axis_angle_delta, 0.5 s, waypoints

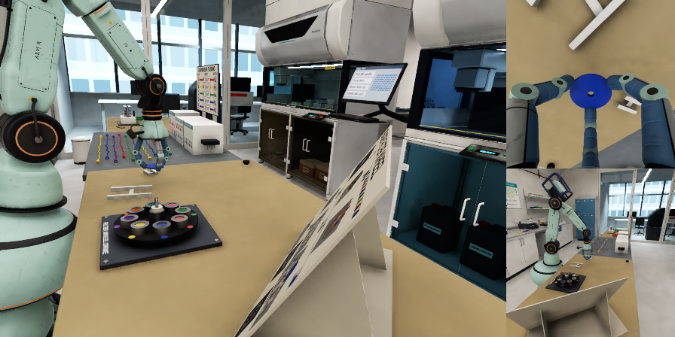R 283 45 65, 1 2 -100, 8 100 2, 48, tips 0 -32 146, 27 16 146, -28 16 146. Base. Camera -86 -878 328, 63 73 -27, 76 -65 4

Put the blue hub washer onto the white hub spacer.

position: -3.0 -12.2 1.6; rotation: -0.97 0.25 -0.05 0.6; gripper: 3.3; thumb: 0.0 1.2 -0.4; index: -1.5 -0.7 -0.6; middle: 1.7 -0.9 -0.7
base: 0.0 0.0 0.0
